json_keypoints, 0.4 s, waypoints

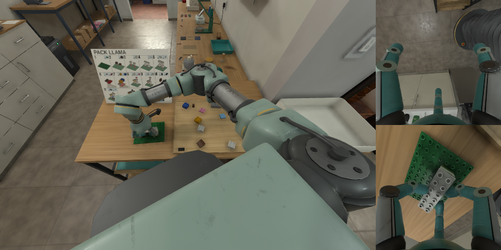R 471 4 887, 13 -6 -99, -92 36 -14, 33, tips 0 -30 133, 17 13 131, -17 13 131. L 291 449 1166, 0 0 -100, 0 -100 0, 142, tips 0 82 147, 71 -41 147, -71 -41 147. Base. Head -27 56. Camera 88 -29 1439, 50 -25 -83, -45 -89 0
{"right": {"points": [455.4, 12.0, 1005.4, 494.9, -5.0, 890.3, 446.1, 14.0, 882.8], "thumb": [0.0, -29.6, 132.7], "index": [17.5, 13.3, 131.0], "middle": [-17.2, 13.2, 130.6]}, "left": {"points": [290.9, 449.7, 1286.1, 290.8, 368.3, 1166.3, 290.6, 530.4, 1165.9], "thumb": [0.0, 82.0, 146.6], "index": [71.1, -41.0, 146.5], "middle": [-71.1, -41.0, 146.5]}, "base": [0.0, 0.0, 0.000], "head": [-0.468, 0.978]}

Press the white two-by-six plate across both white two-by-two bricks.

{"right": {"points": [474.8, 3.2, 1024.5, 511.0, -11.5, 905.3, 442.7, 15.4, 903.8], "thumb": [0.0, -35.0, 134.8], "index": [30.6, 17.5, 135.5], "middle": [-30.5, 17.0, 134.9]}, "left": {"points": [291.0, 449.5, 1286.3, 290.9, 368.3, 1166.4, 290.7, 530.4, 1166.2]}, "base": [0.1, 0.2, 0.000]}
